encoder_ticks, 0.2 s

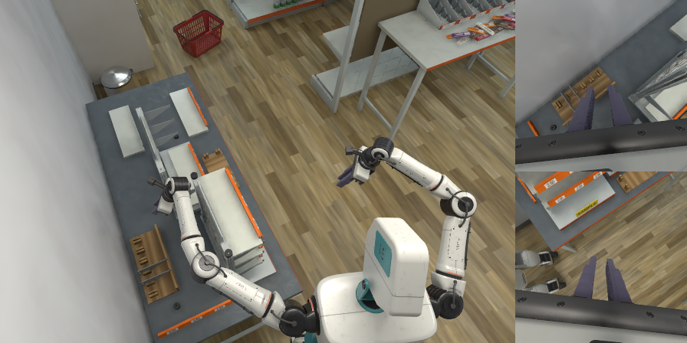R joints 119 20 -92 72 -61 86 -11, 523 -24 496, 13 32 -94, 92 -40 -1, 20. L joints 119 58 -121 50 -103 80 67, 538 706 393, 15 51 -85, 97 -23 3, 26. Torso joints 399. Base. Camera -177 360 1709, 54 -5 -84, -10 -99 -1
3406,2280,1003,2870,1350,3030,1922,20,3403,2710,669,2618,872,2958,2808,26,399,0,0,2048

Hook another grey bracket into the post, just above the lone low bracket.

3406,2280,1003,2870,1350,3030,1921,20,3359,2741,655,2632,851,2940,2881,26,399,0,0,2048
